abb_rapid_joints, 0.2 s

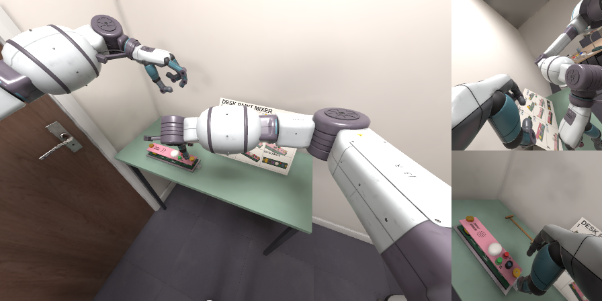R joints 100 5 -95 100 -142 86 -87, 637 259 130, 4 1 -100, 99 11 4, 36, tips 21 19 153, 21 97 154, 9 54 92. L joints 103 62 -71 86 141 -74 -69, 711 280 383, 1 -42 -91, -1 91 -42, 20, tips 24 -30 133, 25 -87 135, 9 -54 92. Torso joints 485. Base. Head 9 48. Camera 191 13 648, 67 11 -74, 16 -99 0
T_ROB_R: MoveAbsJ [100.2,5.1,-95.4,99.9,-142.3,86.2,-87.4], vmax, fine, tool0;
T_ROB_R: g_MoveTo 36.2;
T_ROB_R: Set_thumb [21.0,18.9,152.9];
T_ROB_R: Set_index [21.1,97.2,154.4];
T_ROB_R: Set_middle [8.8,53.9,92.3];
T_ROB_L: MoveAbsJ [102.5,61.5,-70.6,86.0,141.2,-74.2,-69.2], vmax, fine, tool0;
T_ROB_L: g_MoveTo 20.4;
T_ROB_L: Set_thumb [24.1,-29.8,133.3];
T_ROB_L: Set_index [25.1,-86.8,135.4];
T_ROB_L: Set_middle [8.8,-54.3,92.5];
Set_torso [485.4];
Set_base [0.0,0.0,0.0];
Set_head [9.0,47.7];

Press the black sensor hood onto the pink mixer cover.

T_ROB_R: MoveAbsJ [101.9,10.9,-92.8,108.2,-138.9,89.7,-88.0], vmax, fine, tool0;
T_ROB_R: g_MoveTo 37.0;
T_ROB_R: Set_thumb [21.1,18.0,152.9];
T_ROB_R: Set_index [21.1,97.8,154.4];
T_ROB_R: Set_middle [8.8,54.0,91.6];
T_ROB_L: MoveAbsJ [102.4,61.5,-70.7,86.0,141.1,-74.2,-69.2], vmax, fine, tool0;
T_ROB_L: g_MoveTo 20.6;
T_ROB_L: Set_thumb [24.0,-28.9,133.3];
T_ROB_L: Set_index [25.7,-86.7,135.5];
T_ROB_L: Set_middle [8.8,-54.3,92.6];
Set_torso [486.2];
Set_base [-0.1,0.0,0.0];
Set_head [8.9,47.7];
